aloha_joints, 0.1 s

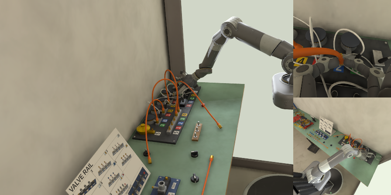R joints 24 63 -10 87 -49 -39 138, 781 -301 59, 76 1 -65, 5 -100 4, 9, tips 0 -19 159, 30 127 155, 0 13 162, -30 124 157. Torso joints 878. Base. Camera 272 1548 1019, 33 -82 -46, -94 -32 -12
[0.413, 1.099, -0.174, 1.524, -0.852, -0.672, 2.416, 0.06, 0.000, -0.019, 0.159, 0.030, 0.127, 0.155, 0.000, 0.013, 0.162, -0.030, 0.124, 0.157, 0.878, 0.000, 0.000, 0.000]

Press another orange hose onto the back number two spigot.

[0.413, 1.068, -0.155, 1.539, -0.823, -0.636, 2.445, 0.00, 0.000, 0.009, 0.138, 0.030, 0.126, 0.155, 0.000, -0.029, 0.125, -0.030, 0.127, 0.156, 0.878, 0.000, 0.000, 0.000]
